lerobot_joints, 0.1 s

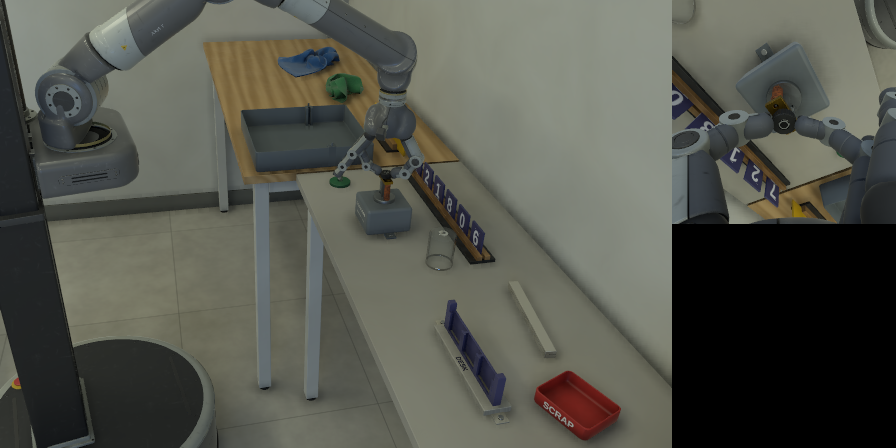R joints 22 46 6 75 -24 70 -170, 691 -208 131, 0 0 -100, -72 70 0, 21, tips 0 -23 158, 30 106 171, 0 21 160, -30 106 172. Torso joints 744. Base. Camera -16 -1429 829, 37 78 -51, 91 -41 4
{"j1.pos": 22.1, "j2.pos": 45.8, "j3.pos": 6.2, "j4.pos": 74.8, "j5.pos": -24.4, "j6.pos": 69.9, "j7.pos": -170.3, "grip.pos": 14, "thumb_x.pos": 0.0, "thumb_y.pos": -22.8, "thumb_z.pos": 157.7, "index_x.pos": 30.3, "index_y.pos": 105.9, "index_z.pos": 171.5, "middle_x.pos": 0.0, "middle_y.pos": 21.3, "middle_z.pos": 159.8, "ring_x.pos": -30.3, "ring_y.pos": 105.8, "ring_z.pos": 171.5, "t1.pos": 744.3, "forward.pos": 0.0, "left.pos": 0.0, "turn_left.pos": 0.0}

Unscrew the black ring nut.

{"j1.pos": 21.6, "j2.pos": 45.8, "j3.pos": 5.5, "j4.pos": 74.9, "j5.pos": -23.9, "j6.pos": 69.7, "j7.pos": -161.3, "grip.pos": 17, "thumb_x.pos": 0.0, "thumb_y.pos": -26.3, "thumb_z.pos": 157.7, "index_x.pos": 30.3, "index_y.pos": 106.2, "index_z.pos": 171.7, "middle_x.pos": 0.0, "middle_y.pos": 24.7, "middle_z.pos": 159.7, "ring_x.pos": -30.3, "ring_y.pos": 106.1, "ring_z.pos": 171.8, "t1.pos": 744.3, "forward.pos": 0.0, "left.pos": 0.0, "turn_left.pos": 0.0}
